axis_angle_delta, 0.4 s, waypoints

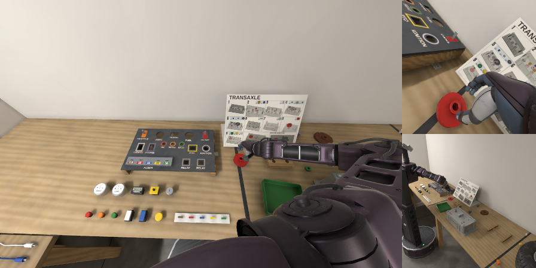R 392 -357 73, 0 0 -100, 99 -11 0, 43, tips 12 11 105, 20 67 105, 5 68 105, -8 34 55, -18 33 50. Base. Head -20 50. Camera 122 -30 668, 60 -22 -77, -34 -94 0

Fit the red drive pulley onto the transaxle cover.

position: -0.2 -0.2 -4.3; gripper: 4.4; thumb: 0.0 0.0 0.0; middle: 0.0 0.0 0.0; ring: 0.0 0.0 0.0; little: 0.0 0.0 0.0
base: 0.0 0.0 0.0
